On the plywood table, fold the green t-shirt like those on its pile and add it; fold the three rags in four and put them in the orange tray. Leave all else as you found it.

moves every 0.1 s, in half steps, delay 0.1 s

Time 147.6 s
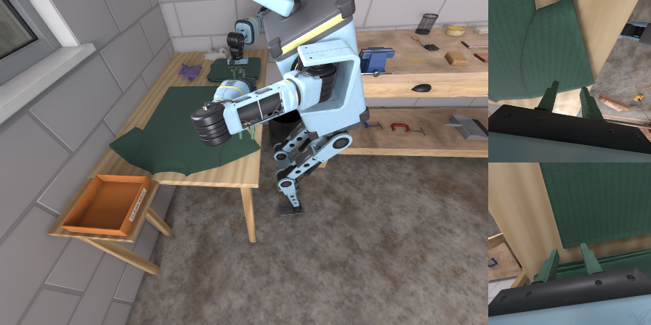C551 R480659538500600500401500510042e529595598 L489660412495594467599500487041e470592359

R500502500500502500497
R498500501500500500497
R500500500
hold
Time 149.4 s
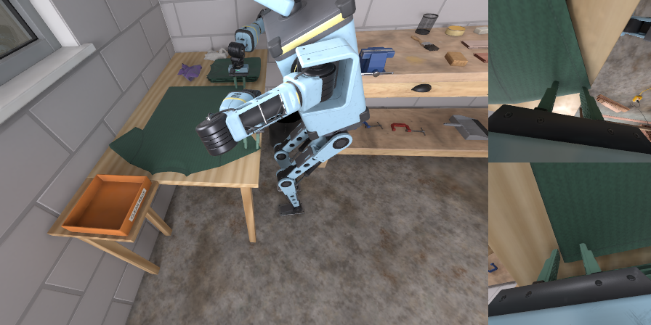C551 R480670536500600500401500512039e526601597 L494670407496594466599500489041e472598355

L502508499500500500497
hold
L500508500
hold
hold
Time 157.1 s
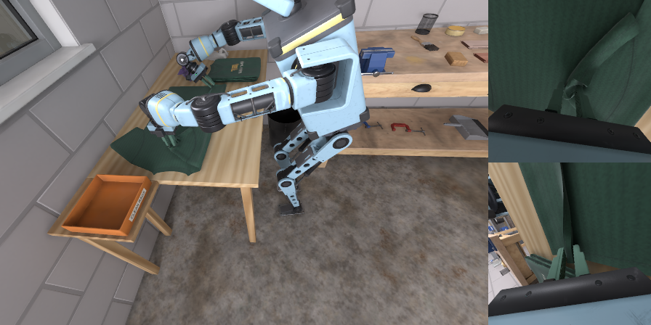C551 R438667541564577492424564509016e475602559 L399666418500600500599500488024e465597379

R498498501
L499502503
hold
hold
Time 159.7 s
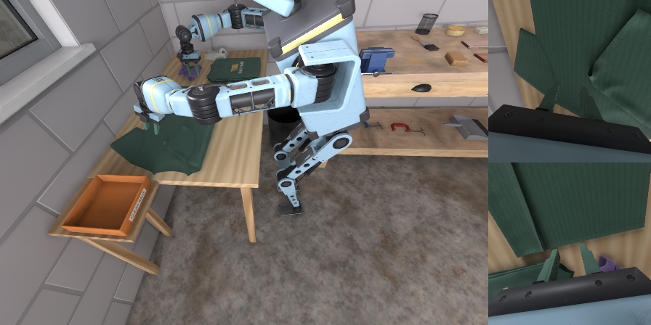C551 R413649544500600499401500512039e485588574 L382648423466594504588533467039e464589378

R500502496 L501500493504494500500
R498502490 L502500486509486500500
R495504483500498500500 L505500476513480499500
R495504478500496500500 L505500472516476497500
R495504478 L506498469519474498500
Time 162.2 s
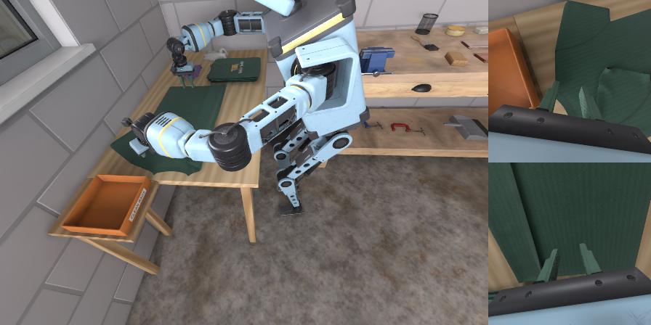C551 R407653518500600500400500501039e473590558 L389646388454583531561505579039e483594337

R496502491500498500500 L502500490506490499500
L502498495504494500500
L501500497502498499500
hold
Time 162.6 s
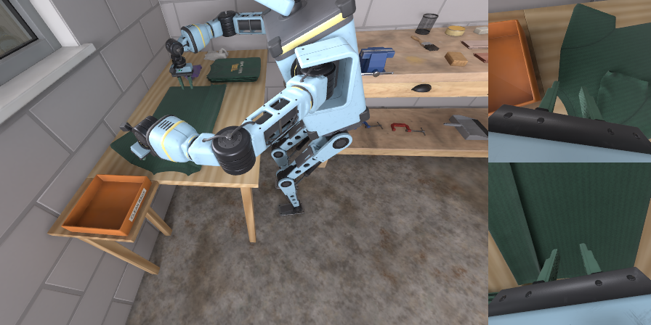C551 R406654516500600500400500500039e472590556 L390646385451582531554500584039e485595335

hold
B503499499
B513496495
B527491489
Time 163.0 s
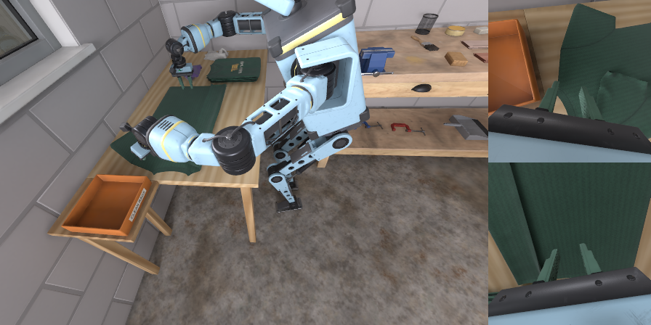C551 R406653516500600500400500500039e472590556 L389646386452582532555500584039e485595335

B540486484
B550482480
B555481478
B556481478
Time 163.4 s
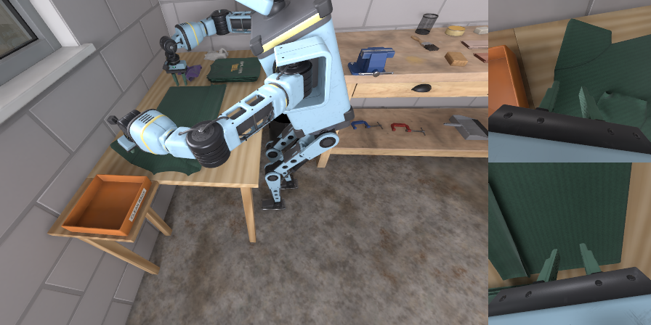C551 R393654528500600500400500504039e461590565 L371646399453582534558500581039e464595344

B553482479
B545484482
B534488486
B520493492
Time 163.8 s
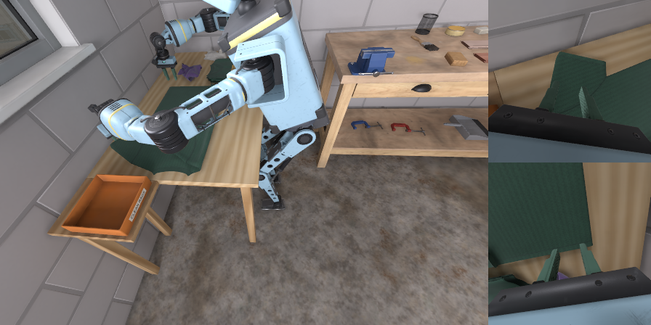C551 R375654547500600499401500511039e446590579 L344647419456582536563500577039e435595359

hold
hold
hold
hold
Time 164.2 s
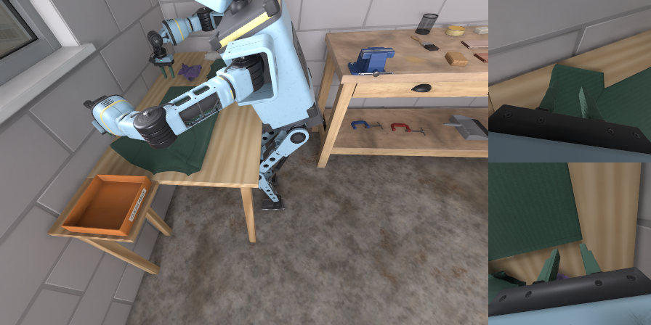C551 R372654551500600499401500512039e442590583 L339646424456582537564500577039e428595362

hold
hold
hold
R497502499 L495506498
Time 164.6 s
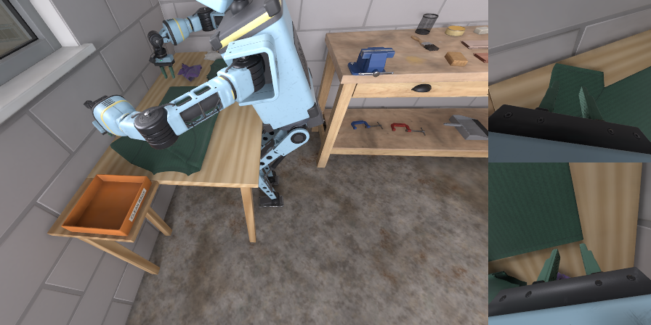C551 R372654551500600500401500512039e442590583 L340646424456582537564500577039e429595362

R494506496 L487514499
R489510496 L478522499
R489512494 L473526499500498500500
R489516494 L473530499
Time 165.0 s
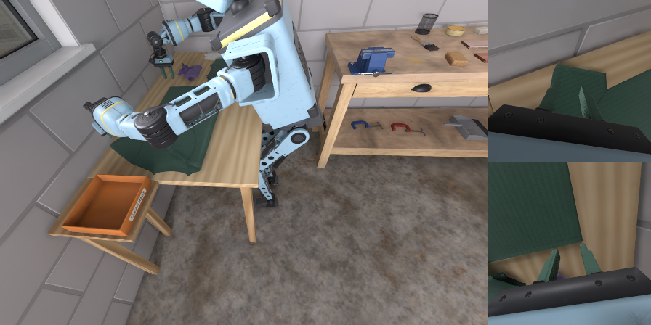C551 R370655551500600500401500512039e441590581 L337649423456582537564500577039e427596364

R489520496 L475530498500498500500
R490522498 L478530499
R492524497 L478532499500498500500
R492528497 L480534500
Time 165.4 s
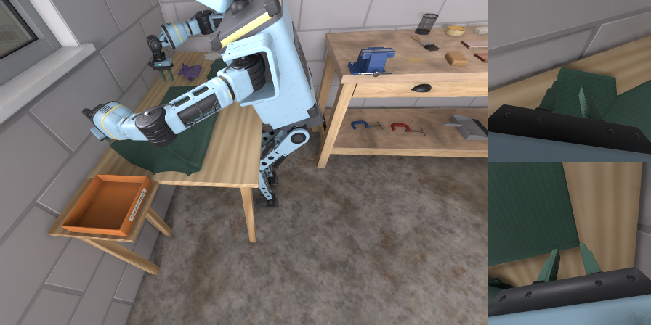C551 R368659549500600499401500512039e440593578 L331655423456582537563500577039e424600370

R492530497 L482536499498498501500
R496530500 L485538500
R498530501 L486536502500498500500
R498530501 L490532502
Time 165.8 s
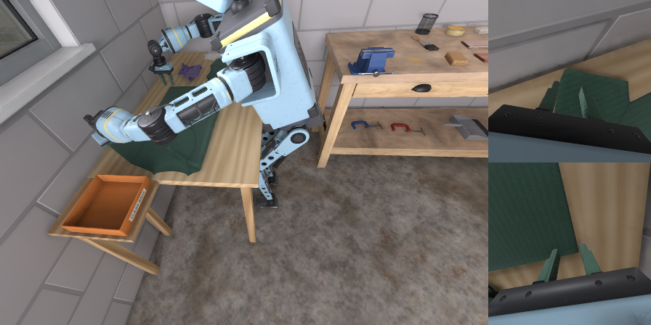C551 R367665549500600500401500512039e439596576 L327663423455582536562500578039e422604376

R497528499 L495528502
R499522498 L495520504
R500514500 L496514502
R498508501 L500512500
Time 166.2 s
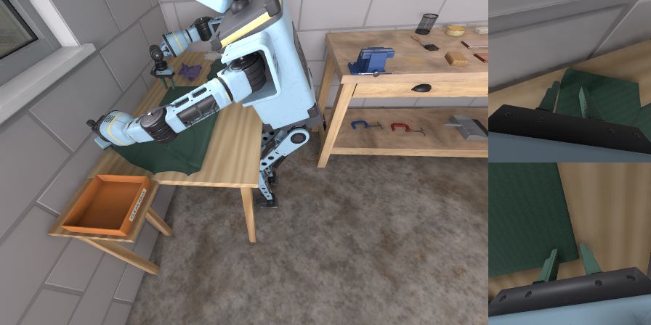C551 R367671549500600499401500512039e438599574 L325668424455582536562500578039e421607380

hold
R500506500
hold
hold
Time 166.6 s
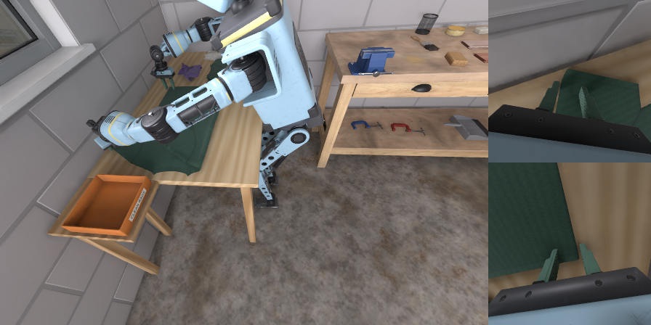C551 R367671549500600499401500512039e438599573 L325668424455581536562500578039e421607380

hold
R500506500500500500497 L501510502497500499497
R504508500500500500492 L502508504497500499492
L502508505
R504506500501500502496 L503508503498500501495
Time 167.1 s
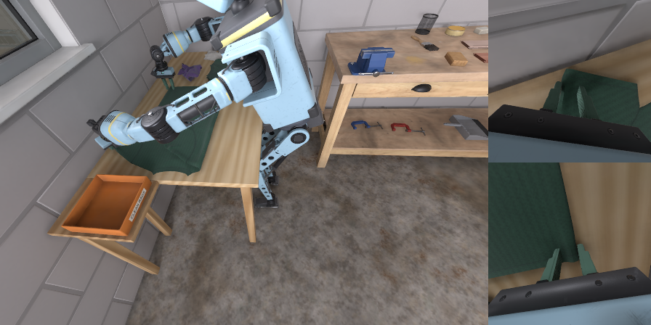C551 R367671549500600499401500512030e438599574 L326668424455582536562500579031e421607380

R506508499 L504508505
R504508500500500500495 L504508505499500498496
R507508501 L504508505
R505508502502500499496 L504508505499500498496
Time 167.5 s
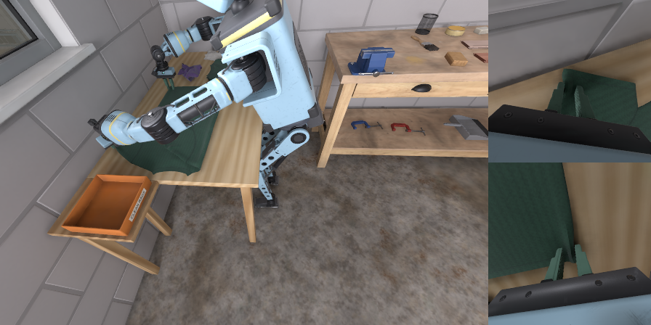C551 R368671549500600500401500512021e439599575 L326668425455582536562500579022e422607379

R507508501 L504508505
R506508499500500500496 L504508505497500499496
R506508499 L504508505
R507508501500500500493 L504508505499500498493
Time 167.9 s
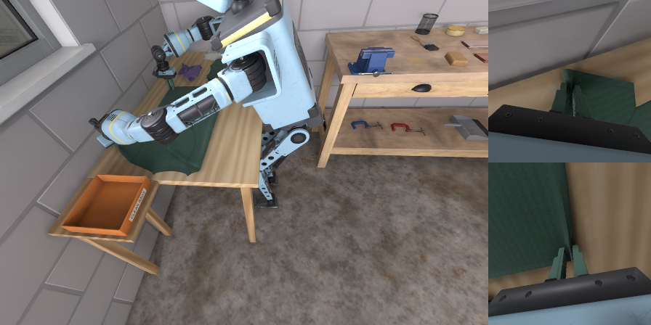C551 R369671548500600500401500512013e440599576 L327668426455582536562500579014e422607379

R511508500500500500493 L508508508500500500493
R511508500 L508508508
R509508500
hold
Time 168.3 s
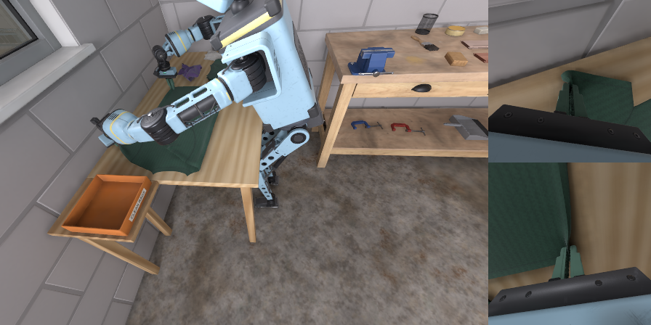C551 R371671548499600500401499512005e441599578 L328668427454581536562500579005e422607378

R503508501501500497490
hold
hold
R503500501500500500500 L509494500498508496500
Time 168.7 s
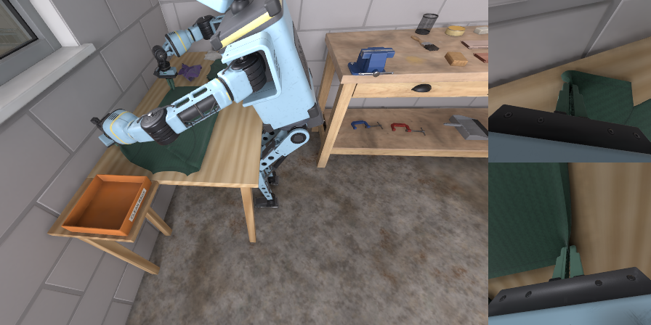C551 R371671548500600500401500512004e441599578 L328668427454581536562500579005e422607378

R507492501 L515480500497516497500
R509480500501500502500 L522462499497522499500
R511470500500500504500 L529452496497528499495
R512468497500500504500 L533448494497530497500
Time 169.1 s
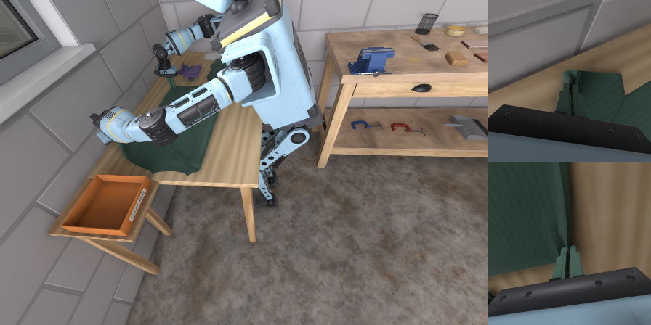C551 R372668548499600500401499512004e442597580 L332663427460583539571501570004e423605375

R513472499500500504500 L535452495497532497500
R513476499 L536456497497532497500
R513480501502500504500 L537460495495530498500
R514480498501500506500 L541460495496530500500
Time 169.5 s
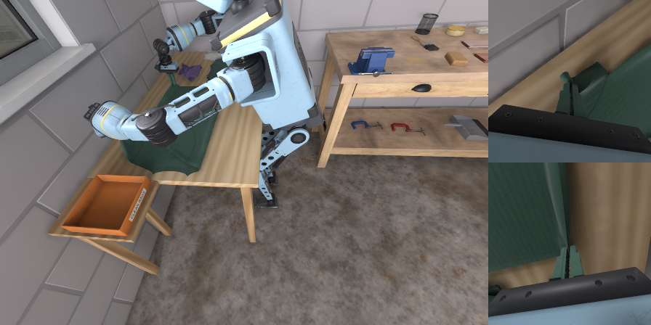C551 R375662548496600500401496512004e444594585 L339653426471584545585502552003e425600370

R517482499501500508500 L546460495496530502500
R519482498502500510500 L550462493495530504500
R521484497500500511500 L550464495496528502500
R521486497500500509500 L552464494496526502500
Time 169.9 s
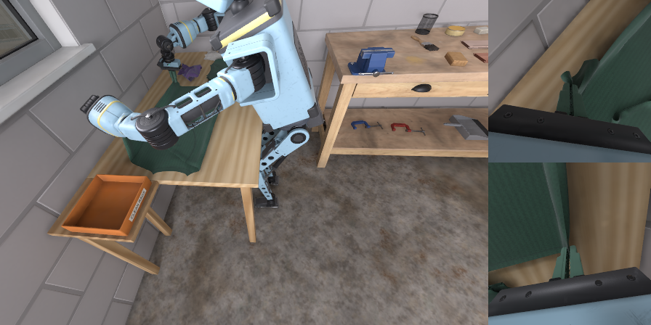C551 R379658548489599502401489512004e448592590 L350644425479586547595505532003e428597363

R521488497501500508500 L552466494496526502500
R521488497501500508500 L554470494495528504500e520480471
R523488497502500510500 L554474494495528504500
R523490497500500511500 L556476493496528502500
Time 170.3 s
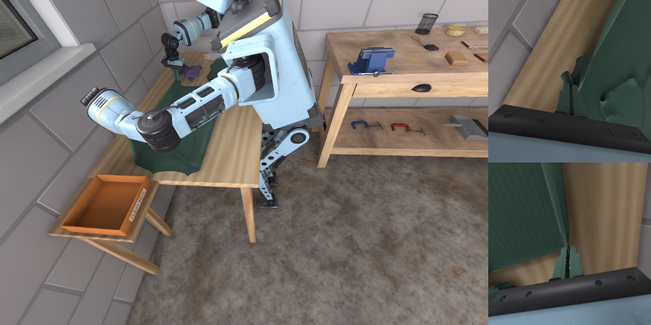C551 R383655547482598502402482512004e452591594 L361637424486587548599509512003e433593356

R523494497500500511500 L559480494496530502500
R521496497500500511500 L557486495495530504500
R521498497502500510500e518492516 L552494494496530506500
R522500499502500510500 L550502493498530505500
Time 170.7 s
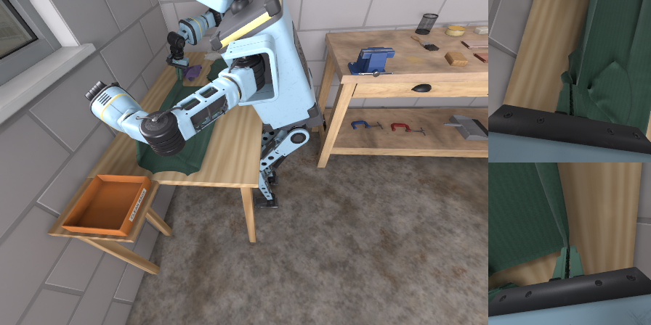C551 R388654546474597503404474511004e457590599 L373633422494588547599512490003e437591351

R519502498501500513500 L548506494501530506500
R519506498501500513500 L546512495501530508500
R519506498501500513500 L546514495500530509500
R519506498501500513500 L546518495500530509500
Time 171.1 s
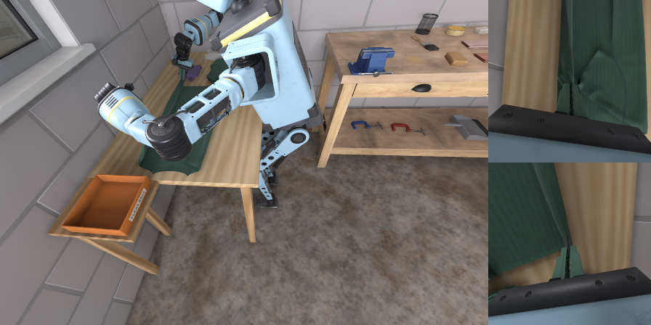C551 R392654546466594504407466511004e461590602 L384635421499588548593518469003e442592346

R518506496501500513500 L544520496500530509500
R516508497502500510500 L542522497500528509500
R517510499502500510500 L541524495500528509500
R517510499501500513500 L541526495501530508500
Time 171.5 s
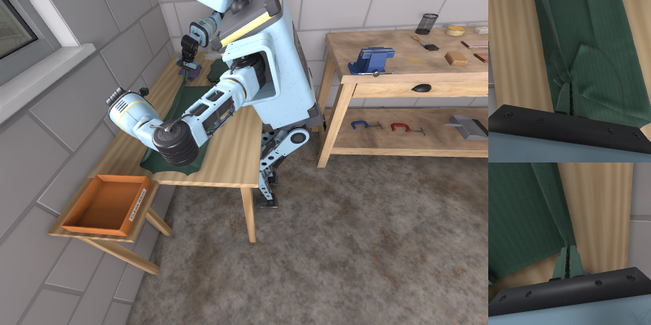C551 R396656545458591505410458511004e464591604 L393640420503588547583524449003e447593343

R519510498501500513500 L541528495501530508500
R519512498501500513500 L541530495502530510500
R519512498502500514500 L541532495504528509500
R521516497502500514500 L541538495506528508500
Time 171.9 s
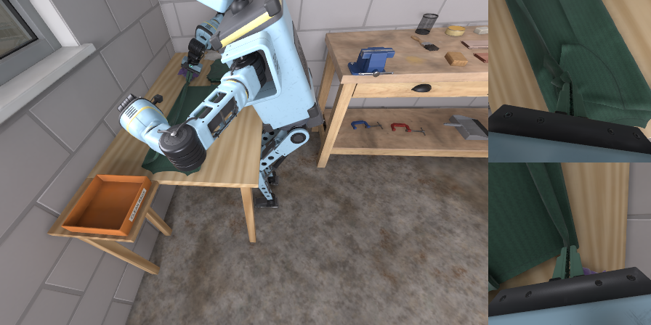C551 R400658545450586506414449510004e468594606 L402646419508588547568530433003e452594340

R521520497502500514500 L541544495507528510500e523502488
R518524496501500513500 L540548496507526510500
R516524497501500513500 L535546495506524508500
R515524500502500510500 L529544496505522507500
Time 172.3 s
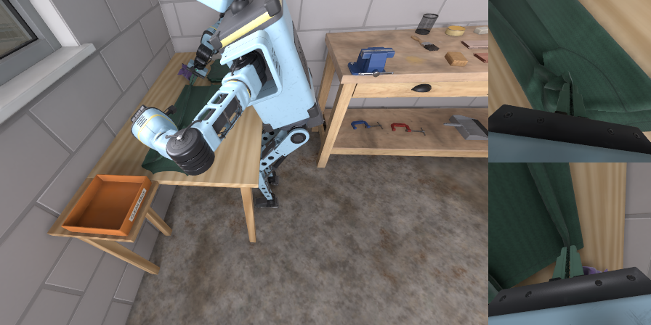C551 R404663544441581507420441510004e471598608 L411655418511586549551538423003e457595337

R513520501501500508500 L523538497504518505500
R511514500501500506500 L519530498502512505500
R508510499501500506500 L513520499502508504500
L508510499501506502500
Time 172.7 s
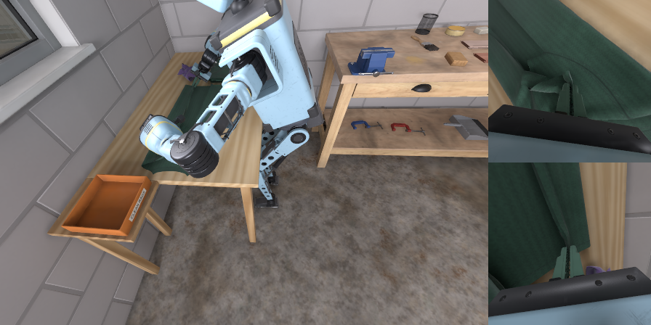C551 R407666544437577507423436509004e473601608 L415663417514585550540542418003e459597336

L502504499
hold
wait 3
L507500501
R502500499500500500520 L514500502500500500523
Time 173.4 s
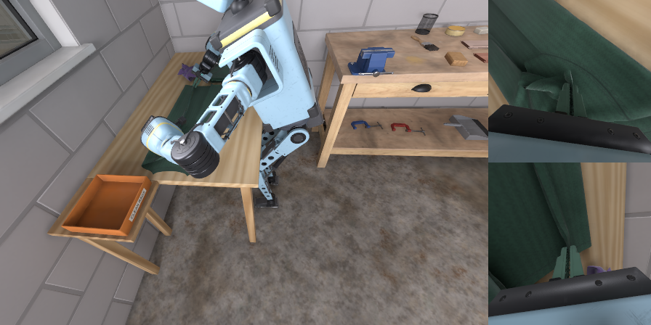C551 R407667544436577507424436509004e474602608 L416664417514585550538542418003e460598336

L514500502
R502498499 L509500500
hold
hold
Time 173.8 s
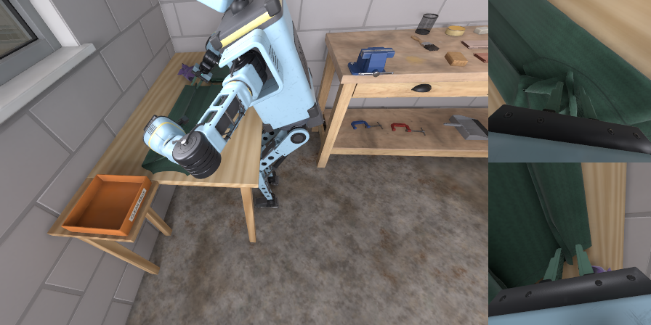C551 R408667544436577507424436509024e474602608 L418664418514585550538542418026e461597335

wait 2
R513498499500500496500e499492503 L508498494
R525494498499500494503e502488504 L518494486500500500503
R535486495499500487500 L526486480500498500500
R540478496498500481503 L528480479499494498503
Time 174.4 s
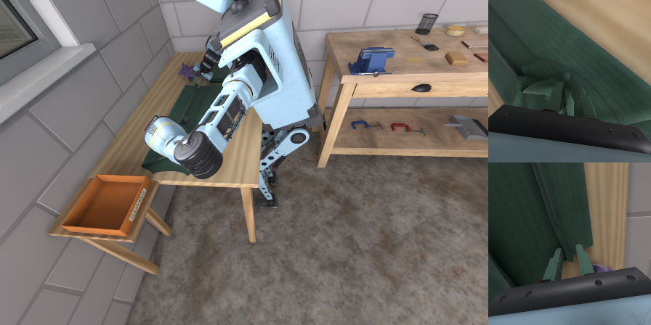C551 R410666544438578507422437509027e474601608 L420663416514585550538542418027e463597334

R536474497496500476500 L521474484497492497500
R529470496497500473500 L514468487494492496500
R519468494497500473500 L508470492485494496500
R510468493497500473505 L502474495477496497500
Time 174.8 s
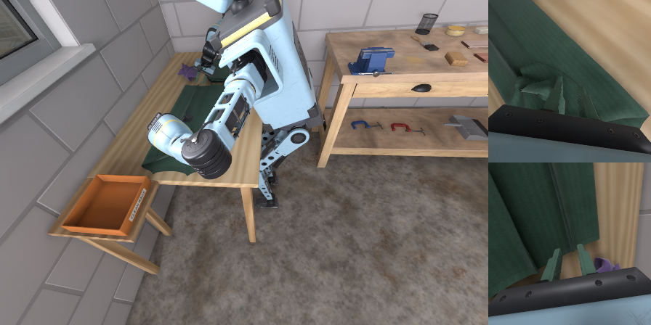C551 R418661543452587506413451510030e475596610 L425658413513586549543539419030e469592331

R506472493497500473500 L497478499471498498500
R505472491497500473500 L496478500471498498500
R504472489497502473500 L493480499471498498500
R504474489497502473504 L490482498471498498500e450498524
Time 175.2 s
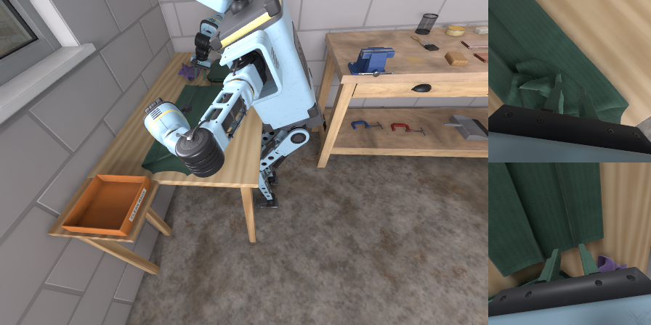C551 R420654542470595503405470511035e471591609 L425653412514594531546522414030e463593334

R502478490497500477500 L488486499474498496500
R500482491496500482500 L488490499479498498500
R501486493498500486500 L491494500484500498500
R501488493500500489500e485488491 L494494501487500499500
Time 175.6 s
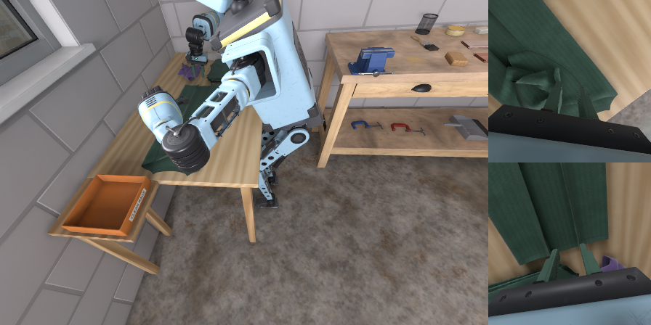C551 R420649539486599501402486512039e466588606 L423650411515598513547505412030e454593338

Re491490495
R500500500499500498500
R500500500 L500500500
hold
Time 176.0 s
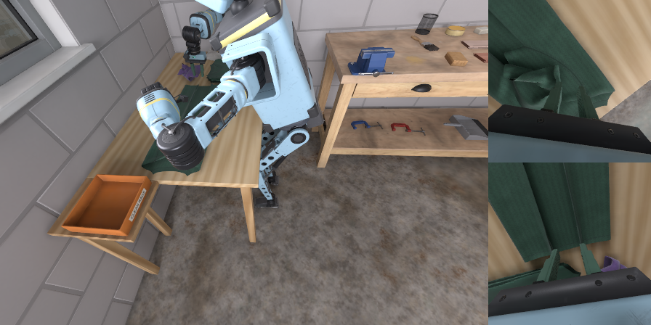C551 R420648539491600501401491512039e465586605 L422649411515599507548499412030e451593340

L498502501
L489502505501500497500
L477502512502502495500
L464502518504502494500
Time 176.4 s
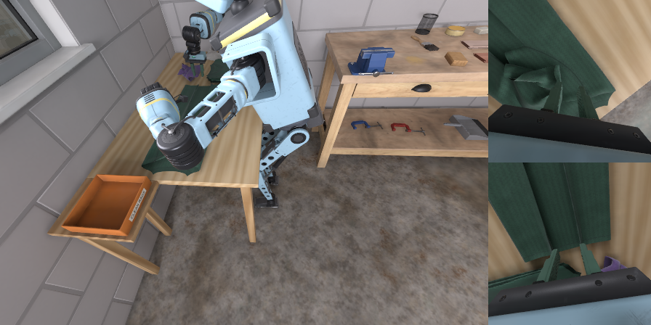C551 R420647538491600501401491512039e465586605 L421649412516598508548499412030e450594341

L455502522505502491497
L452504525505502491500
L451508528505502491496
L454510529507504490500
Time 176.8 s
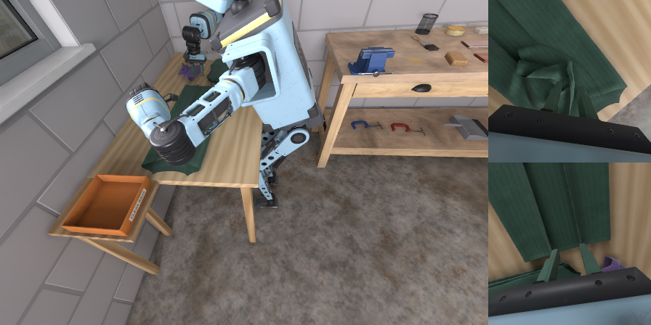C551 R420648539491600501401491512039e465586605 L412649416522597511546499411030e443596347

L454512529506504489500
L459516531506502489500
L464520531506502489500
L470530531506502493500
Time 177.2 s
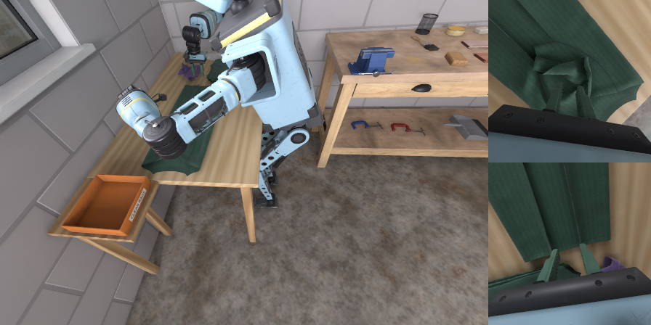C551 R420648539491600501401491512039e465586605 L402652423531594514544499410026e434599356

L477540528
L488548523e486512524
L498548521e491514519
L518536521
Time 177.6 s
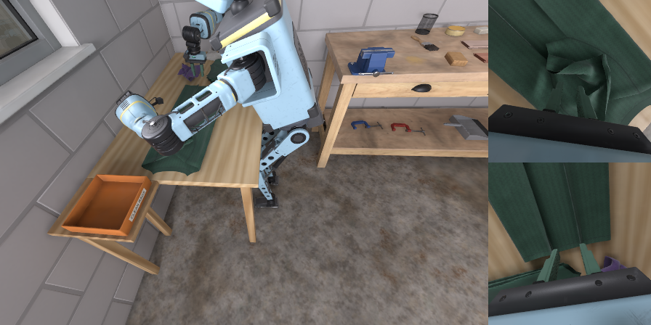C551 R420647539491600501401491512039e465586605 L397660429534593516543500410026e430603363

L536526523
L547510523
L552504523
L550500524500500500497
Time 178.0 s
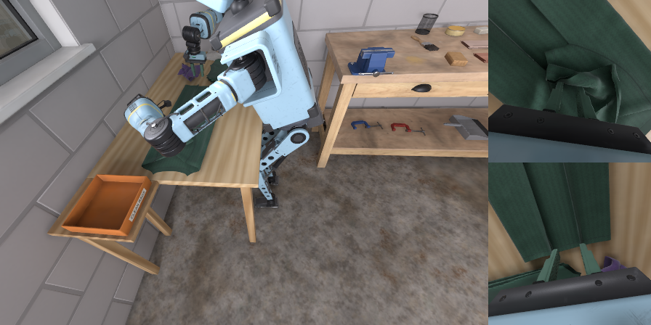C551 R420648539491600501401491512039e465586605 L404666434534593516543500410026e430606363

L551500526
L550500528
L550500528
L549496527
